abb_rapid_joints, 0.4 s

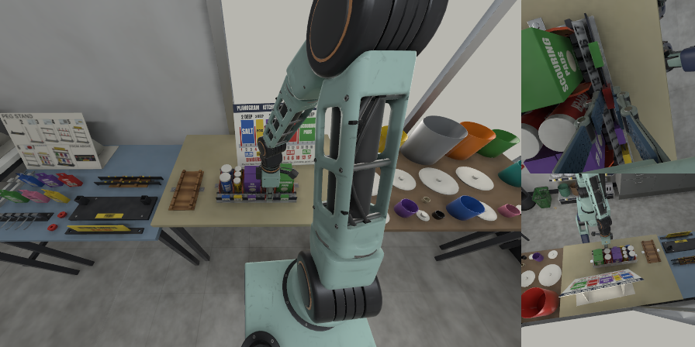R joints -1 25 12 131 -13 25 118, 379 68 850, 0 -1 -100, -100 6 0, 17. Torso joints 347. Base. Camera -4 130 1477, 62 -4 -78, -7 -100 0
MoveAbsJ [-1.3,25.0,11.5,131.1,-13.4,25.1,117.7], vmax, fine, tool0;
g_MoveTo 17.4;
Set_torso [347.1];
Set_base [0.0,0.0,0.0];

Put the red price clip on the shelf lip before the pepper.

MoveAbsJ [2.3,14.6,15.5,129.4,-7.9,36.7,109.7], vmax, fine, tool0;
g_MoveTo 57.4;
